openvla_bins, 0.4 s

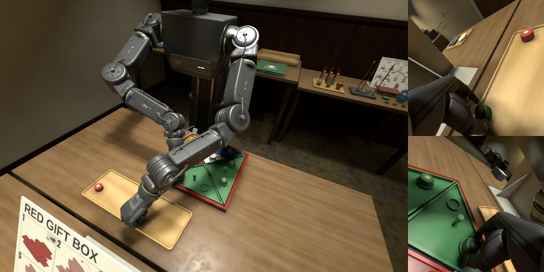R -88 145 694, -7 77 63, 20 63 -75, 15, tips 13 20 104, 13 57 105, 6 38 53, -8 35 47, -18 35 43. L -209 253 561, -7 77 63, 82 -32 47, 19, tips 13 -17 105, 13 -61 105, 5 -36 62, -8 -34 55, -18 -32 50. Base. Camera 594, 7 -77 -63

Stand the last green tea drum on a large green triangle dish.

118 109 118 128 127 127 64 128 126 128 128 132 128 128 128 128 128 128 128 128 128 128 128 131 130 128 128 128 32 127 125 128 127 130 128 128 128 128 128 128 128 128 128 128 128 128 128
